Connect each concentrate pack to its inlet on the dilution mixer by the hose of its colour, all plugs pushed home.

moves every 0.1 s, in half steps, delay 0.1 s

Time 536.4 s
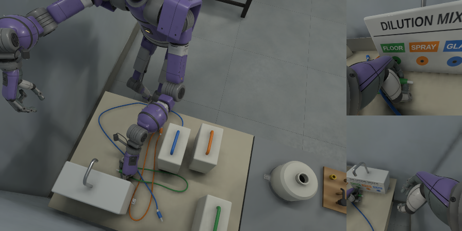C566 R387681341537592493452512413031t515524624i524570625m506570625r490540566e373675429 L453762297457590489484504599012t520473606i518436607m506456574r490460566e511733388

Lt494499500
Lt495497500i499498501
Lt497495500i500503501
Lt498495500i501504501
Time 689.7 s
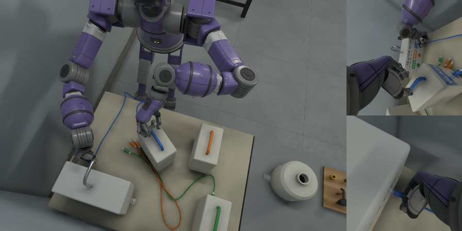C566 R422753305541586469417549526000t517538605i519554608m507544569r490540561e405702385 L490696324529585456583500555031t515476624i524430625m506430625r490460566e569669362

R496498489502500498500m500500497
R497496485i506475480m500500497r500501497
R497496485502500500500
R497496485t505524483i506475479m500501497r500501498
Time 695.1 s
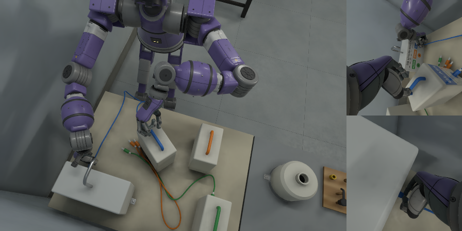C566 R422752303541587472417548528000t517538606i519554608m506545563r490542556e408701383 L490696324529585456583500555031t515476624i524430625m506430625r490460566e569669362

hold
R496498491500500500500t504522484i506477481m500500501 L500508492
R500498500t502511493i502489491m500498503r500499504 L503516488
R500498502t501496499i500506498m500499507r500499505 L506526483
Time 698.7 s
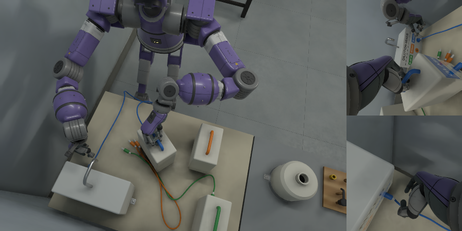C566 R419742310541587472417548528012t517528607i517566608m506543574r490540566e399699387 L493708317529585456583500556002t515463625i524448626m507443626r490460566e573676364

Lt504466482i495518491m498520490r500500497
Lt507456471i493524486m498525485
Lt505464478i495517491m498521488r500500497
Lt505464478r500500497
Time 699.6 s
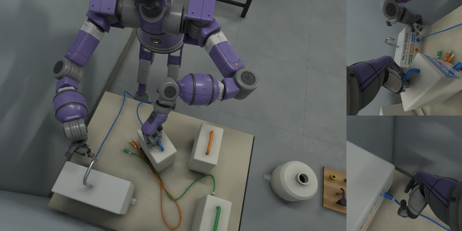C566 R419743309541587472417548528012t517528607i517566608m506543574r490540566e399699387 L494709317529585457583499556000t515460623i523452624m506446625r490459559e573676364

L497446503i493523486
L496432501r500499498
L493418505
L492432506e491462494
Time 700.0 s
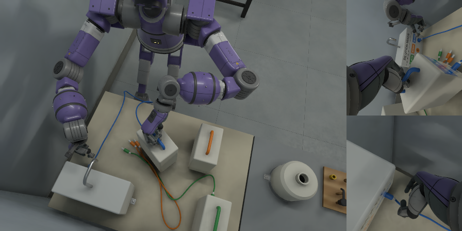C566 R419743309541587472417548528012t517528607i517566608m506543574r490540566e399699387 L494702317530585457583499556000t517460623i523451625m507447625r490458556e573672363

L494454507
hold
hold
hold
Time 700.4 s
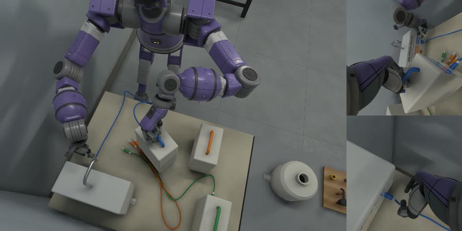C566 R419743309541587472417548528012t517528607i517566608m506543574r490540566e399699387 L493698317530585457583499556000t517460623i523451624m507447625r490458556e572670363

hold
hold
hold
hold
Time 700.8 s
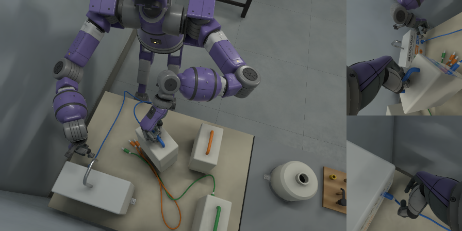C566 R419743309541587472417548528012t517528607i518566608m506543574r490540566e399699387 L494698317530585457583499556000t517460623i523451625m507447625r490458556e572670363

hold
hold
hold
hold
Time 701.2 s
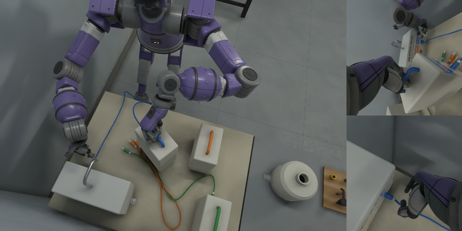C566 R419743309541587472417548528012t517528607i517566608m506543574r490540566e399699387 L494698317530585457583500556000t517460623i523451624m507447625r490458556e572670363

hold
hold
hold
hold
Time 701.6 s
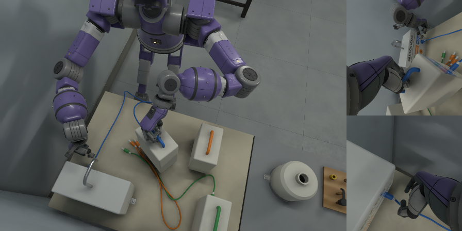C566 R419743309541587472417548528012t517528607i517566608m506543574r490540566e399699387 L494698317530585457583499556000t517460623i523451625m507447625r490458556e572670363

hold
hold
hold
hold
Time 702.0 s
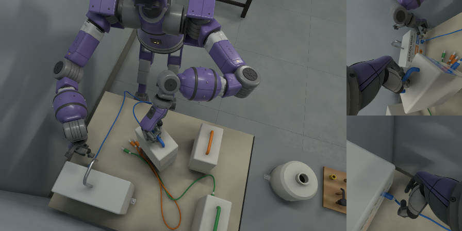C566 R419743309541587472417548528012t517528607i517566608m506543574r490540566e399699387 L494698317530585457583499556000t517460623i523451625m507447625r490458556e572670363

hold
hold
hold
hold
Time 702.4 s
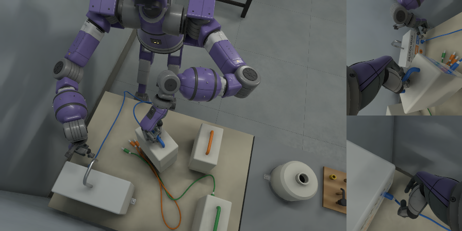C566 R419743309541587472417548528012t517528607i517566608m506543574r490540566e399699387 L494698317530585457583499556000t517460623i523451625m507447625r490458556e572670363

hold
hold
L501478506498504500500
L503478507498508500500
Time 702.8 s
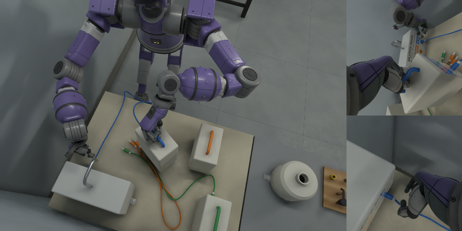C566 R419743309541587472417548528012t517528607i517566608m506543574r490540566e399699387 L494698317530585457583499556000t517460623i523451625m507447625r490458556e573670363

L506478508500512502500
L510478509500516502500
L516478510500522502500
L521478509500528502500
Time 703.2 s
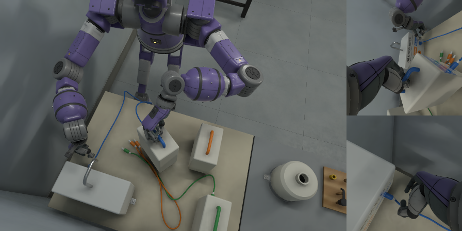C566 R419743309541587472417548528012t517528607i517566608m506543574r490540566e399699387 L496698317525585454588499547000t518460623i523451625m507447625r490458556e578671366

L524478510500532500500
L526480510500536500500
L526478510500538502500
L528478511500538502500e538498533
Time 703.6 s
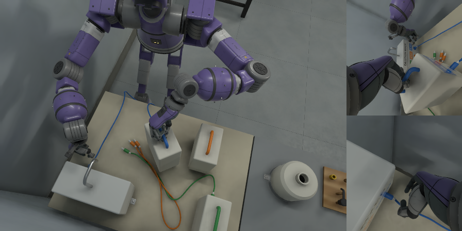C566 R419743309541587472417548528012t517528607i517566608m506543574r490540566e399699387 L501698318514585449597499525000t517460623i523451625m507447625r490458556e586672373

L528478511500540502500e536498533
L528480511500540502500e530498530
L527484508500538502500e523498524
L525486508500534502500e516500518
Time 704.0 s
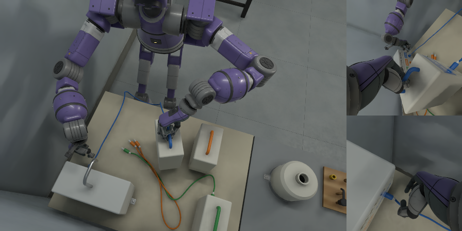C566 R419743309541587472417548528012t517528607i517566608m506543574r490540566e399699387 L507699319499585448600499497000t517460623i523451625m507447625r490458556e593673379

L521490509498530502500e513504515
L519494508498526502500e508504510
L513502507500520500500e506508508
L509504506500514500500e502504502
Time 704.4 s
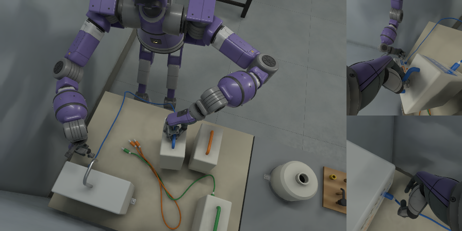C566 R419743309541587472417548528012t517528607i517566608m506543574r490540566e399699387 L511702319488585449597500477000t517460623i523451625m507447625r490458556e595675381

L506504508500508500500e502502502
L505506507500504500500e502504502
L501502506e502502502
L501498506e502500502
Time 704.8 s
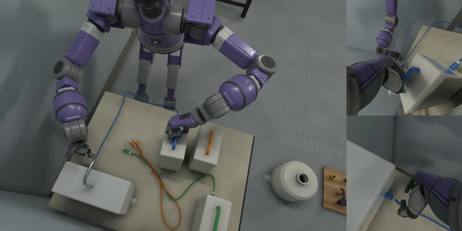C566 R419743309541587472417548528012t517528607i517566608m506543574r490540566e399699387 L512708319485585450596500471000t517460623i523451625m507447625r490458556e595677382

L500496508e502500502
L500500508e500500500
R500498502 L500502508e500500500
L502502509e502500502
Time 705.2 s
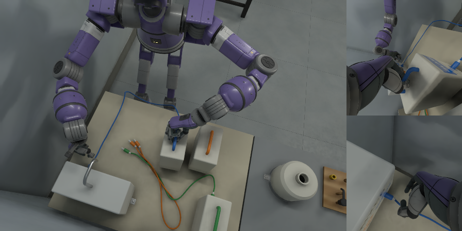C566 R419743309541587472417548528012t517528607i517566608m506543574r490540566e399699387 L511708319484585449596500471000t517460623i523452624m506448625r490458556e595677382

Le502500502
hold
hold
hold
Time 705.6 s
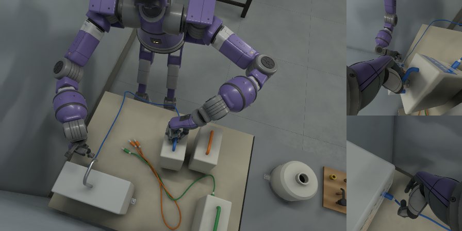C566 R419743309541587472417548528012t517528607i517566608m506543574r490540566e399699387 L512708319484585449596501472000t517460623i523452624m506448625r490458556e595677382

L500516502500502498500t505463478i495518490m498518488r500499500
L499516496t501486495i498506498m499507497e497498495
L501512496t500501500i500499500m500499500r500501500
L502512492i501498500r500501500
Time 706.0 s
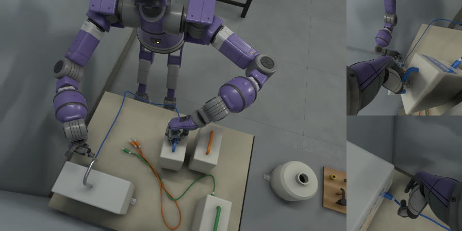C566 R419743310541587472417548528012t517528607i517566608m506543574r490540566e399699387 L511709318484585449596501471000t516462624i522451624m506447625r490457556e594677382

Lt500501499i501498500m500498499
Lt500501499i500497500m500498499
Lt500505500i501491501m500494500r500500502
Lt499512501i501482501m500487500r500501505
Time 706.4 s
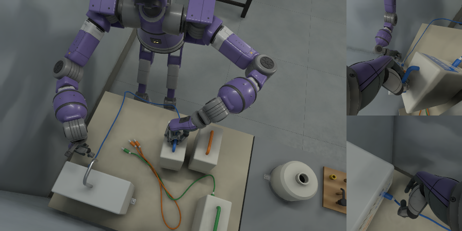C566 R419742310541587472417548528012t517528607i517566608m506543574r490540566e399699387 L511709317484584449596500471002t517464623i523449623m506444625r490458557e594677381

L503504507t499514501i501475501m500485500r500502506
L503492513t499509501i501475501m500490500r500501506
L506472520i499481500r500500505
L509454525i499498500
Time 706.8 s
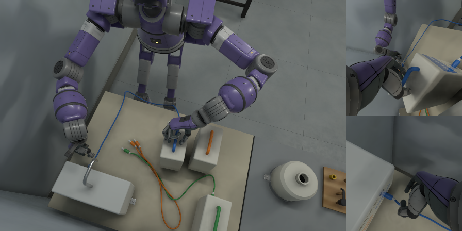C566 R419743310541587472417548528012t517528607i517566608m506543574r490540566e399699387 L512706319484585449596500471035t515476624i524422624m506430625r490460564e595676382

L508446527i500506501r500500502
L508450527i501509501
L506460520
L505472513i500503500
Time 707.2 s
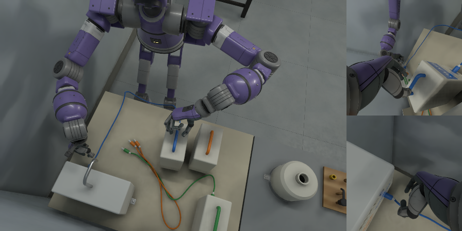C566 R419742310541587472417548528012t517528607i517566608m506543574r490540566e399699387 L514696324485585449596500471032t515476624i524429625m506430625r490460566e597672384

L503486507
hold
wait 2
Lt499504501i499495502m499504498
Lt499514502i497483503m499516487
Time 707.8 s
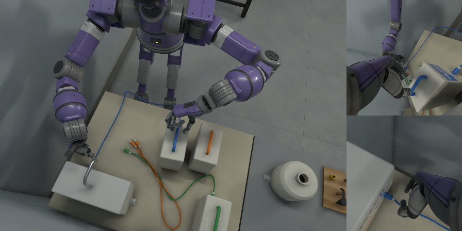C566 R419742310541587472417548528012t517528607i517566608m506543574r490540566e399699387 L514694325485585450596500471032t515477625i524429626m506431625r490460566e597672384

Lt499527501i494472501m499525469
Lt500530498i493471497m500522460
Lt501523496i494481495m501510468
Lt501512497m501502480
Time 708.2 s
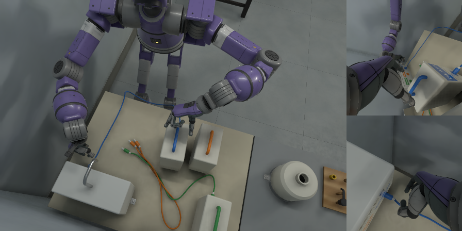C566 R419742310541587472417548528012t517528607i518566608m506543574r490540566e399699387 L514694325485585450596500471064t515507624i516399625m506457584r490460566e597672384

hold
Lm500500495
hold
hold
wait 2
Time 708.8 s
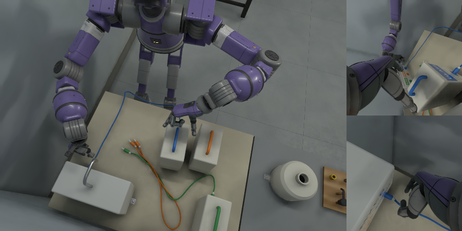C566 R419742310541587472417548528012t517528607i518566608m506543574r490540566e399699387 L514694325485585450596500471070t515512623i515398625m506456575r490460566e597672384

R505498503500496502500i500499500 Lt500495501i500501500
R511496507497490503500t500502499i500498499 Lt500489501i500506500
R516492512493484505500t501508496i501492496m500500498r500500498 Lt500485501i500510500
R521488517490478508500t500501499i500499499m500501500r500499500 Lt500487497
R530484523490472510500t501507498i501493498m500500499r500500499 Lt500488491i500509491
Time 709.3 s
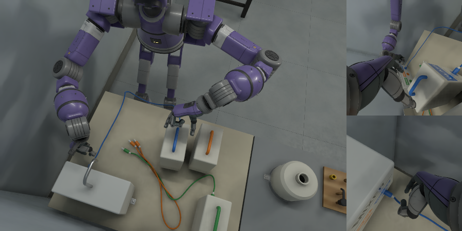C566 R422741311541587472414547519006t518532605i518562606m506543573r490540565e397700389 L514694325485585450596500471053t516500624i515408626m506456575r490460566e597672384

R537484527489468512500t500498502i500502502m500500502r500500501 Lt500487483i500511484
R538488529487466511500t500502500i500497500m500500501r500501500 Lt500490485i501511483
R538492529485464513500t499497502i499503502r500500501 Lt500489490i501510489
R536496529487464513500t500498501 Lt501489496i501511496
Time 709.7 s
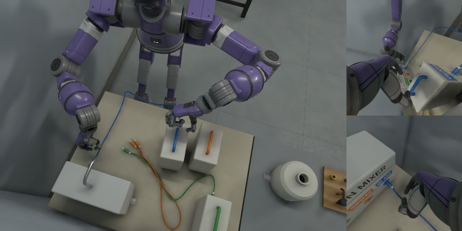C566 R429738317539588474408539494004t518533605i518561607m506543574r490540565e393702394 L514694325485585450596500471031t516485608i516421609m506456575r490460566e597672384

R538498529487464511500 Lt501489499i501511500
R540500530487464511500 Lt500498499i500502499m500500499
R540502530485464511500e484500517 Lt501490497i502510496m500500497r500500498
R540502530485464513500 Lt500503500i500503500m501500500r500500501
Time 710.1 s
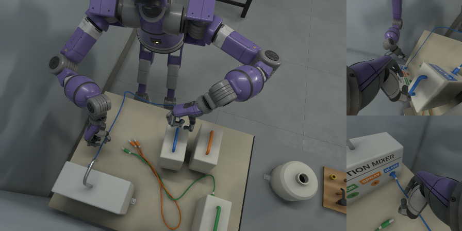C566 R437738323538589475410529467007t518531606i518563608m506543574r490540566e390703397 L514694325485585450596500471017t516475606i517431607m506456574r490460566e597672384

R538502529487466511500 Lt500500501m500500501r500500501
R538508529487466511500 Lt500501501
R539510527487466511500 Lt501490497i502510496m500500499r500500498
R538516529487464513500 Lt501499500i500499500m499500500r500500499
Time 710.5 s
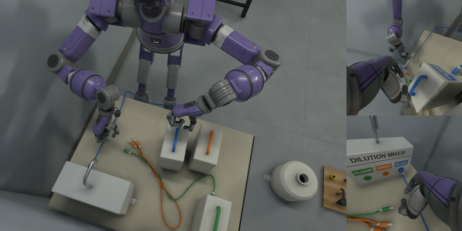C566 R445739329536590475419517443008t518531606i518563608m506543574r490540566e388704400 L514694325485585450596500471013t517473606i517435608m506456574r490460566e597672384

R537518527487466511500 Lt501501501m500500501r500500501
R532526522488470509500 Lt500504502i499494502m500500501r500500501
R529532517490474508500e497508512
R522534511492482506500e501508506
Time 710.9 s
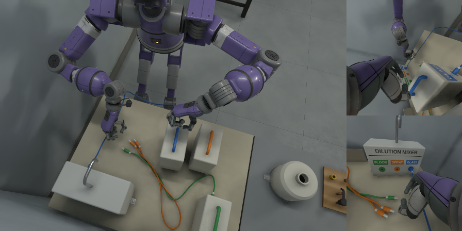C566 R452744335534590475434504425008t518531606i518563608m506543574r490540566e387707403 L514694325485585450596500471012t518472606i518434607m506456575r490460566e597672384

R517532506495488503500
R510528500498494502500
R504520499
R502512498
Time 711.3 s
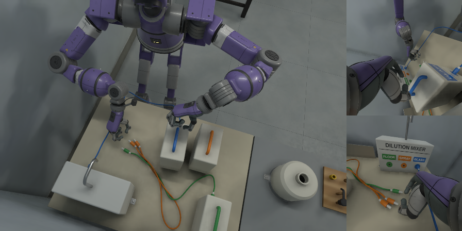C566 R455750335534591475440500420008t518531606i518563608m506543574r490540566e388709404 L514694325485585450596500471012t517472606i518434607m506456574r490460566e597672384

hold
hold
hold
R503508497
R508518494500502500500
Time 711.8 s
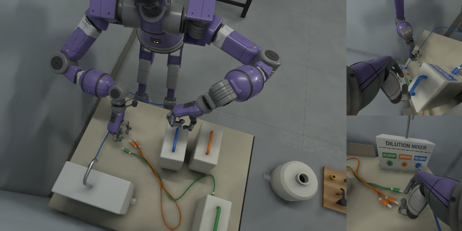C566 R456751335534591475440500420008t518531606i518563608m506543574r490540566e388709404 L514694325485585450596500471012t517472606i518434607m506456574r490460566e597672384

R514534491
R517542488500502500500
R517544488500502500500
R512540491e518512494
